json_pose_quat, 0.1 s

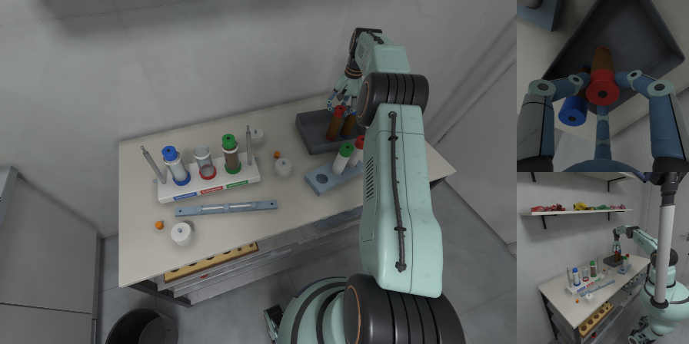R 601 -341 157, 0 0 -100, 99 14 0, 37, tips 0 -26 146, 23 13 146, -23 14 146. Base. Head -19 55. Camera 38 187 747, 54 -19 -82, -33 -95 0
{"arm": {"position": [0.601, -0.341, 0.157], "rotation": [0.000, 0.656, 0.754, 0.000], "gripper": 0.037, "thumb": [0.000, -0.026, 0.146], "index": [0.023, 0.013, 0.146], "middle": [-0.023, 0.014, 0.146]}, "base": [0.000, 0.000, 0.000], "head": [-0.333, 0.961]}

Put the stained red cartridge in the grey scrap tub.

{"arm": {"position": [0.601, -0.341, 0.155], "rotation": [-0.001, 0.656, 0.754, 0.000], "gripper": 0.041, "thumb": [0.000, -0.029, 0.146], "index": [0.026, 0.015, 0.146], "middle": [-0.026, 0.016, 0.146]}}
